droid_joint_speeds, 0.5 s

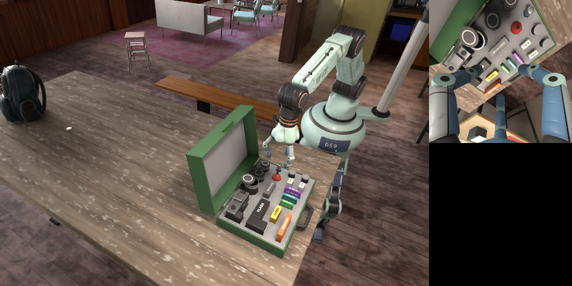R joints 30 32 75 4 67 -121, 499 -284 253, 0 0 -100, 1 100 0, 70, tips 0 -43 146, 37 21 147, -37 21 147. Torso joints 275. Base. Camera 1339 -342 921, -78 -18 -60, -24 97 1

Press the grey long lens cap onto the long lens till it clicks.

[0.25, 0.46, -0.35, 0.04, -0.09, -0.22, 0.51, 0.000, 0.000, 0.000, 0.000, 0.000, 0.000, 0.000, 0.000, 0.000, 0.000, 0.000, 0.000, 0.000]
